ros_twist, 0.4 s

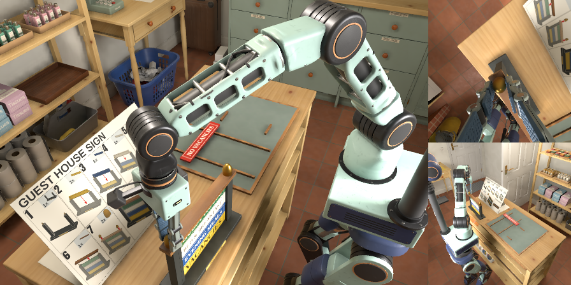R 371 458 217, -1 0 -100, 93 -37 -1, 24. Base. Camera 91 802 860, 34 -67 -66, -90 -44 -1

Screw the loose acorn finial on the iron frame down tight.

twist: {linear: {x: 0.001, y: 0.001, z: 0.000}, angular: {x: 0.01, y: 0.00, z: -0.04}}
gripper: {position: 0.038}
cmd_vel: {linear: {x: 0.000, y: 0.000}, angular: {z: 0.000}}
